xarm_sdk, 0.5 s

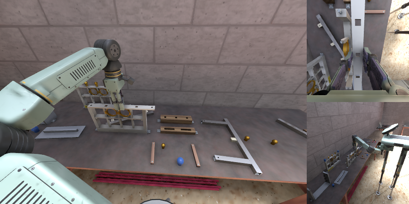R 647 200 258, 0 -1 -100, -100 -1 0, 27. Base. Head 4 35. Camera 244 6 559, 82 6 -57, 7 -100 0
arm.set_servo_cartesian([647.1, 200.4, 258.3, -179.9, -0.3, -89.4])
arm.set_gripper_position(194)
base.move(0.0, 0.0, 0.0)
head.move(4.1, 34.5)

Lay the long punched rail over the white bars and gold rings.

arm.set_servo_cartesian([652.7, 200.7, 259.1, -179.6, -0.3, -89.5])
arm.set_gripper_position(3)
base.move(0.0, -0.2, 0.0)
